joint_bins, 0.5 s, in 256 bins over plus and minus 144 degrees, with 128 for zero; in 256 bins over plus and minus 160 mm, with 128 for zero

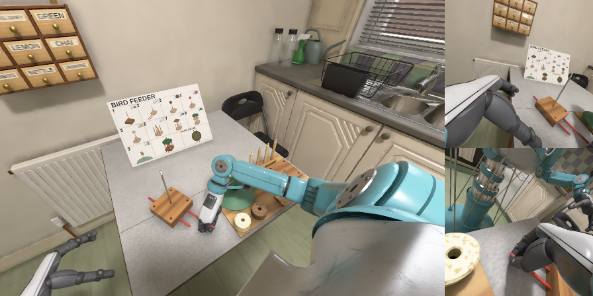R joints 18 40 -22 97 78 -86 -81, 367 -243 767, -1 0 -100, -21 98 0, 3, tips 16 38 124, 21 56 126, 5 56 125. L joints 11 18 -22 117 40 -52 46, 454 32 895, 0 -82 -57, -100 0 0, 96, tips 15 12 123, 21 -106 124, 4 -106 125. Torso joints 305. Base. Head -45 41. Camera 129 -60 1369, 54 -54 -65, -70 -71 0

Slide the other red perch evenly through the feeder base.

139 122 124 115 126 126 125 0 128 128 128 128 128 128 128 128 128 128 128 128 128 128 128 128 255 128 128 128 128 128 128 128 128 128 128 128 128 128 128 128
